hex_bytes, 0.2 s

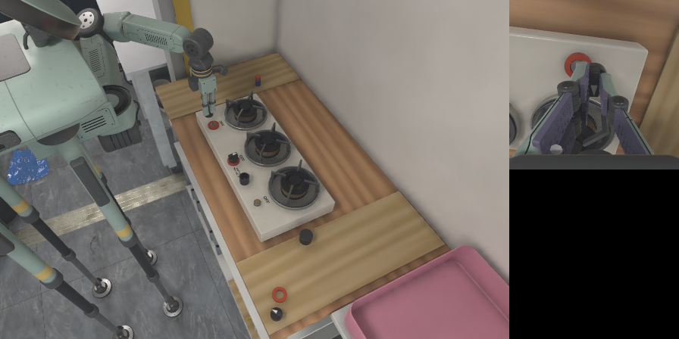R -168 828 913, 0 100 0, -53 0 85, 10. Base. Camera 1763, -1 79 61, 100 1 0

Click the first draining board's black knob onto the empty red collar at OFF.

7E572D8667E680A918FEE800800800
